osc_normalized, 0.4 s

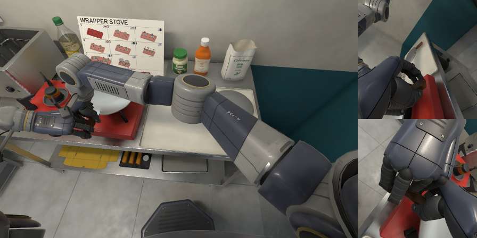R 461 257 147, -2 -30 -95, 16 94 -30, 3, tips 14 42 123, 22 64 125, 1 57 123, -10 43 56, -22 42 51. L 402 285 161, 23 -30 -93, 16 95 -27, 16, tips 10 -33 122, 25 -63 126, 6 -66 126, -11 -43 56, -22 -42 51. Base. Head -7 57. Camera 105 -4 665, 53 -7 -84, -12 -99 0

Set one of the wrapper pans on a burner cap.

[-0.004, -0.010, -0.037, 0.000, 0.000, 0.000, 1.00, 0.000, 0.000, 0.000, 0.000, 0.000, 0.000, 0.000, 0.000, 0.000, 0.000, 0.000, 0.000, 0.000, 0.000, 0.000, 0.003, -0.005, 0.007, 0.000, 0.000, 0.000, 0.97, 0.000, 0.000, 0.000, 0.000, 0.000, 0.000, 0.000, 0.000, 0.000, 0.000, 0.000, 0.000, 0.000, 0.000, 0.000, 0.000, 0.000, 0.000, 0.000, 0.000]
